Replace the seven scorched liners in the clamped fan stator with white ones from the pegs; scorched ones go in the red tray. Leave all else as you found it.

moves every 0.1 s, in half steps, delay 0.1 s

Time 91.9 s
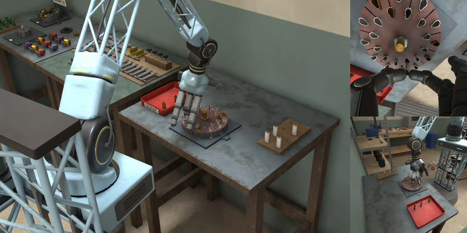C534 R495730608480598505468498405003t500483659i530595676m500510661r470596676e461571550

R502506501
R502504501
R504504499498500499500
R504502499
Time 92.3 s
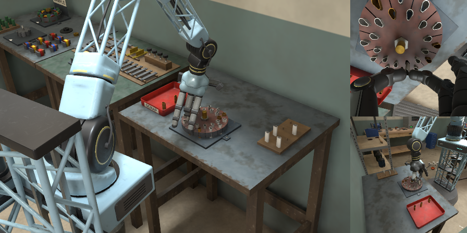C534 R495731608481598504470498405003t500483659i530595676m500510661r470596676e461572551

R504500499
R505500497501500496500
R502500501500500492500
R495500503499500489500
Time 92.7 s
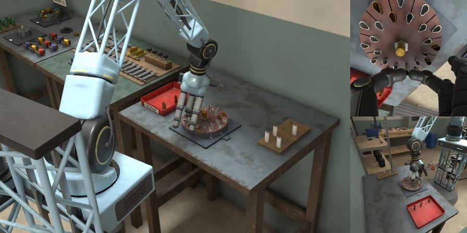C534 R496732608483599504470498405003t500483659i530595676m500510661r470596676e461572552

R493500502500500487500
R495500496500500485500
R492502498500500485500
R493502502498500485500
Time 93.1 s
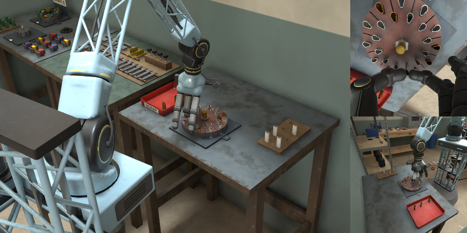C534 R495732608493600503470501405003t500483659i530595676m500510661r470596676e454571553

R493506502498500487500
R494508500499500489500
R494508498500500494500
hold
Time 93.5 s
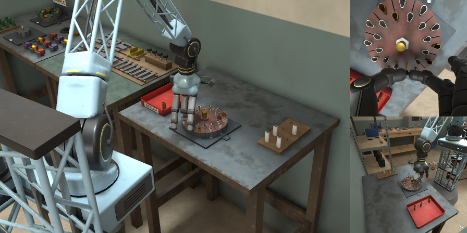C534 R494732608501600503470503405003t500483659i530595676m500510660r470596676e447570554

hold
R501506498504500501500
R501506498508500502500
R502506499
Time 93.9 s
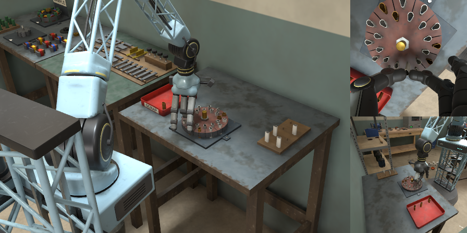C534 R494732608502600505470505405003t500483659i530595676m500510660r470596676e446570554

hold
R500506500
hold
R501506498499500502500
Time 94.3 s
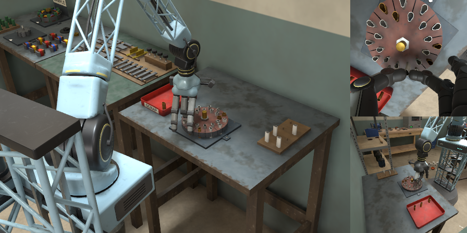C534 R494732608501600506470506405003t500483659i530595676m500510660r470596676e448569553

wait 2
Rt500505497m500492496r500499500
R500502500t500501500m500499500r500501500
R500494500t500499500m500501500r500501500
R500486500500498500500t500499500
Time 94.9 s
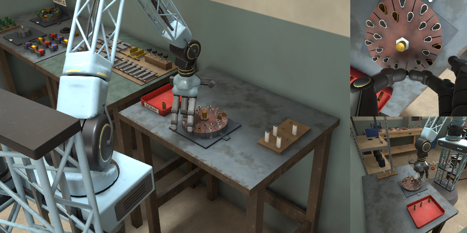C534 R494732608501600506470506405003t500483659i530595676m500510660r470595676e448569553

R500484500496490499500t500498500m500502500r500499500
R502488501492480500500t500496500i500513493m500506500r500512493
R501496502492476500500t500497499i500520489m500506500r500520488
R502498501492480500500t500499499i500520488m500505500r500522486
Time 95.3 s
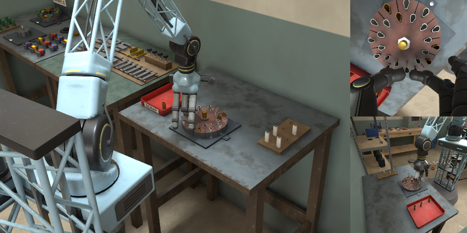C534 R494730608500600503477503403008t500481659i530597675m500512660r470598675e447569552

R501498498496488501500t500501499i500517488r500516489
R500500500i500511492r500510492
Ri500507494
Ri500503497r500503497
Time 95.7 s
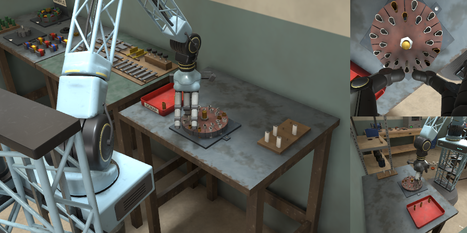C534 R495729608500600500487500401013t500480658i530621660m500517660r470621660e447569553

Rt500502500i500502498m500498500
R498504499t500505500m500494499
R498506499
R498506499t500504500m500495500
